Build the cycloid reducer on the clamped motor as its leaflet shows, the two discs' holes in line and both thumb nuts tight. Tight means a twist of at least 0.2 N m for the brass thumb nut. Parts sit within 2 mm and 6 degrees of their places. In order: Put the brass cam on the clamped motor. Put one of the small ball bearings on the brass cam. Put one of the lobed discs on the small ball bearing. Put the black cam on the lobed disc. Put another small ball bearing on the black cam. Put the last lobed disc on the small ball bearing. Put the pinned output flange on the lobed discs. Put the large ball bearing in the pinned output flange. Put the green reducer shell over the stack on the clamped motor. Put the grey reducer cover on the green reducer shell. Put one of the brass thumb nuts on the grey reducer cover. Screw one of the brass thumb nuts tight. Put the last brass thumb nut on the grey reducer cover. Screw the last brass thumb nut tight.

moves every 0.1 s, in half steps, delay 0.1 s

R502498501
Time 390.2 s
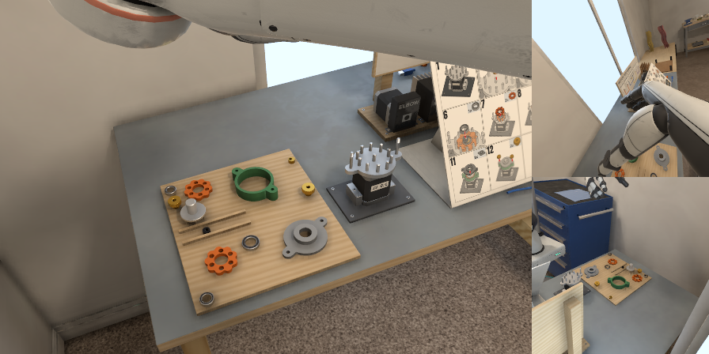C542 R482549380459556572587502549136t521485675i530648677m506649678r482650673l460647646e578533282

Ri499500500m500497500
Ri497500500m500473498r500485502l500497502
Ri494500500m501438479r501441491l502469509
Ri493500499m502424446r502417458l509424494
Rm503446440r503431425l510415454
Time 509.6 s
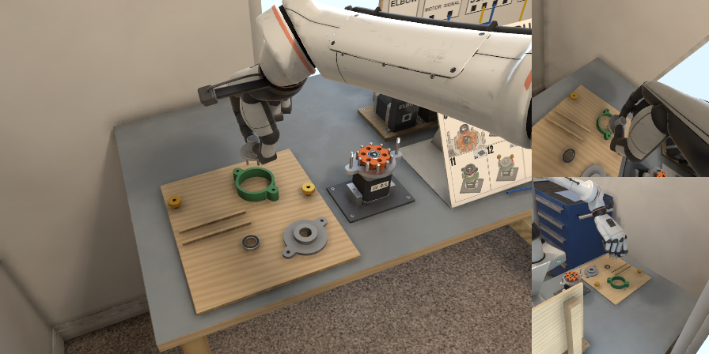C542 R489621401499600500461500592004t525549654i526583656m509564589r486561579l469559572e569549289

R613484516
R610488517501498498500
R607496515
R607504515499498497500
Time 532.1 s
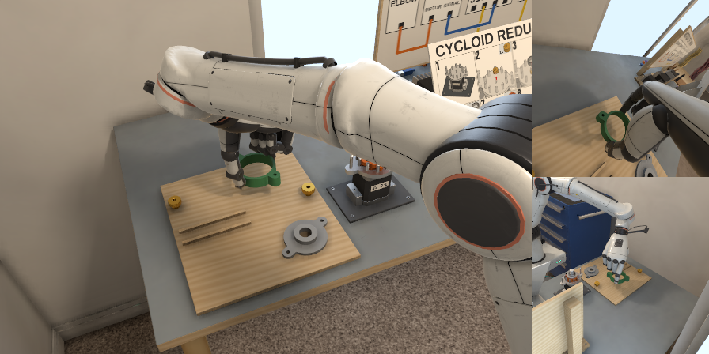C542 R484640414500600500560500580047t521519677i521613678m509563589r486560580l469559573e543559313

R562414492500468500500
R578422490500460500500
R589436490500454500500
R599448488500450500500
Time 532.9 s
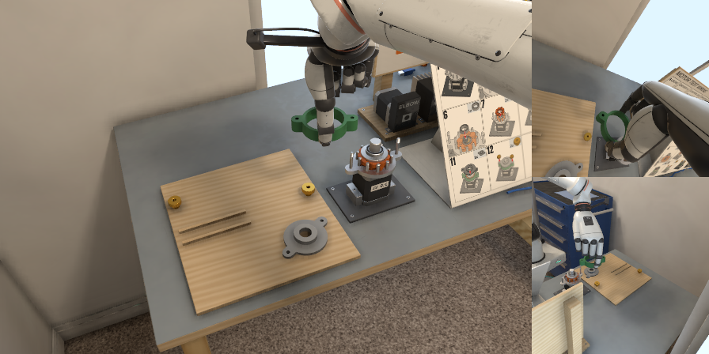C542 R518613410500600499501501600048t521519677i521613678m509564589r485561580l469559573e572549286

R576506491501462498500
R566514493500468500500
R550520495500476500500
R534522497500484500500
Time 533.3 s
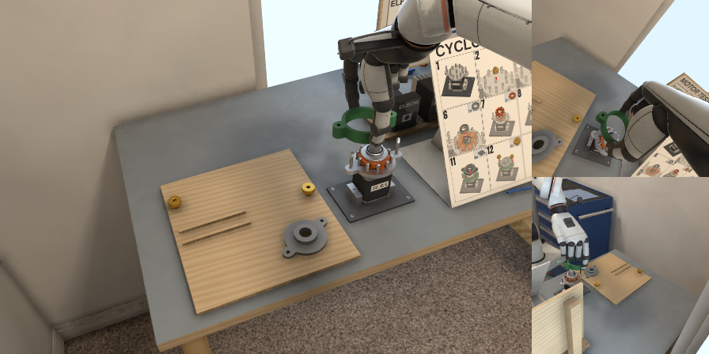C542 R534615409500600500472500596048t521519677i521613678m509564589r485561580l469559573e575549278

R517520496500492500500
R507512499
R501504498499500497500
hold
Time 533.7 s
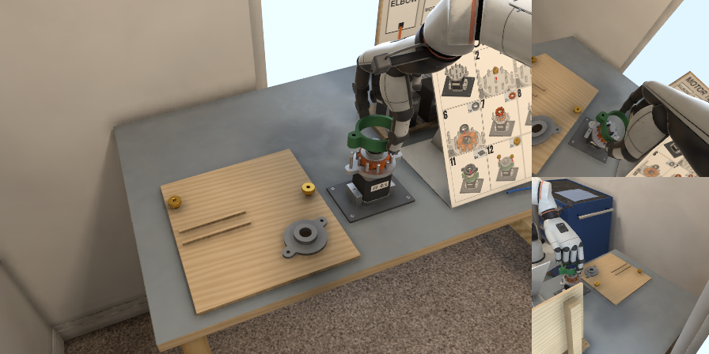C542 R538619408500600500464500593048t521519677i521613678m509564589r485561580l469559573e575549277

R500498500500500500500
R500500500
hold
hold
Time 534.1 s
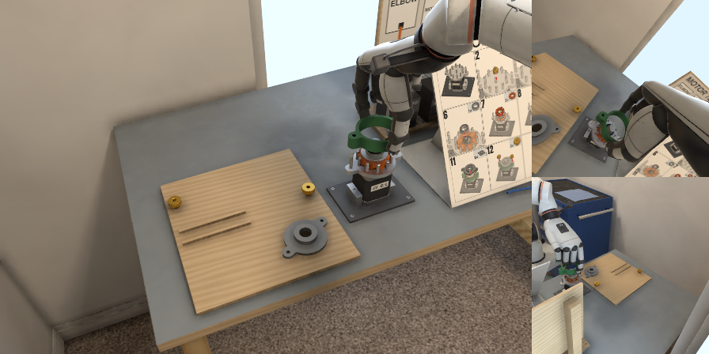C542 R538619408500600500464500593048t521519677i521613678m509564589r485561580l469559573e575549278

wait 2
R501502498
R501504498497498501500
R498508499
R500512500
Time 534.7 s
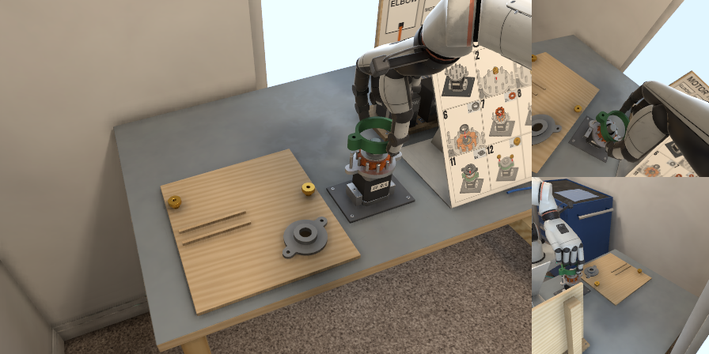C542 R538619408500600499463501593048t521519677i521613678m509564589r485561580l469559573e575549278

R501514498
R501512498
R500508500
R500504500
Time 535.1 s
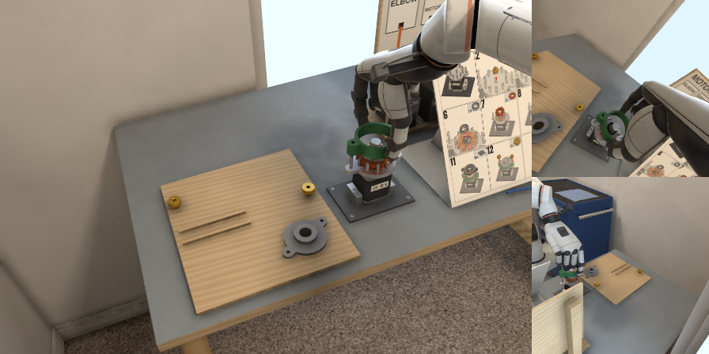C542 R538622408500600499463501593048t521519677i521613678m509564589r485561580l469559573e575549278

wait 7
R501500498
hold
hold
hold
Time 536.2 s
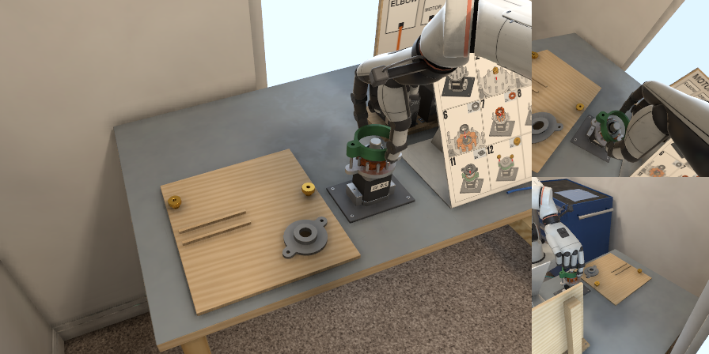C542 R538623408500600499463501593048t521519677i521613678m509564589r485561580l469559573e575549278

R500504500
R500510500
R499518497
R501522498
R500524500
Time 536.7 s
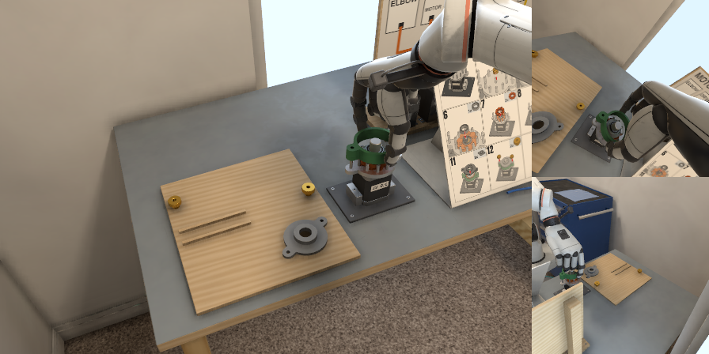C542 R538626408500600499463501593048t521519677i521613678m509564589r485561580l469559573e575549279

R501524498
R501516498
R501510498
hold
